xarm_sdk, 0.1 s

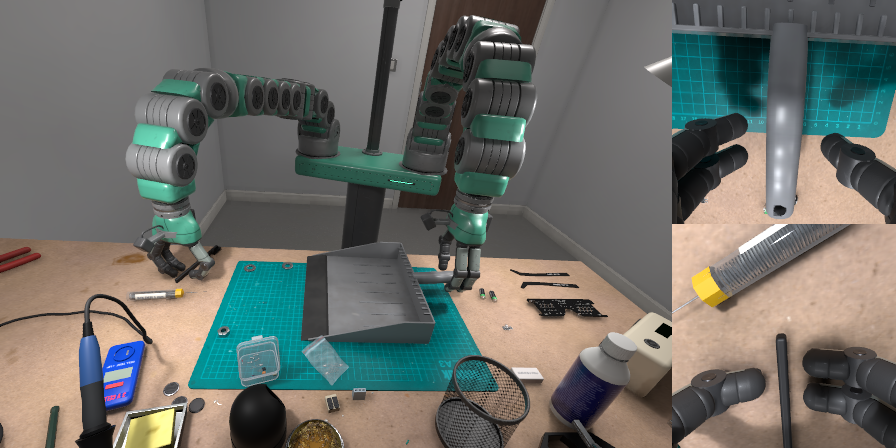R 842 -259 799, 0 0 -100, -5 -100 0, 21, tips 0 -20 129, 12 19 130, -12 19 130. L 737 259 857, 0 0 -100, -96 -27 0, 48, tips 0 33 146, 12 -32 147, -12 -32 147. Camera 1266 128 1214, -86 -17 -48, -23 97 7
right.set_servo_cartesian([842.2, -258.6, 799.1, -180.0, 0.1, -2.6])
right.set_gripper_position(144)
right.move_thumb(0.0, -19.7, 129.3)
right.move_index(11.5, 18.8, 130.3)
right.move_middle(-11.5, 18.8, 130.4)
left.set_servo_cartesian([737.0, 259.1, 857.2, 179.9, -0.2, -74.2])
left.set_gripper_position(324)
left.move_thumb(0.0, 33.3, 145.7)
left.move_index(11.5, -31.8, 146.8)
left.move_middle(-11.5, -31.8, 146.8)

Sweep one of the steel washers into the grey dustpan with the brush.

right.set_servo_cartesian([842.4, -258.5, 797.8, -179.9, 0.1, -2.7])
right.set_gripper_position(81)
right.move_thumb(0.0, -14.7, 129.3)
right.move_index(11.5, 13.8, 130.3)
right.move_middle(-11.5, 13.8, 130.4)
left.set_servo_cartesian([737.3, 259.3, 857.6, 180.0, -0.2, -74.2])
left.set_gripper_position(259)
left.move_thumb(0.0, 28.2, 145.7)
left.move_index(11.5, -26.7, 146.8)
left.move_middle(-11.5, -26.8, 146.8)
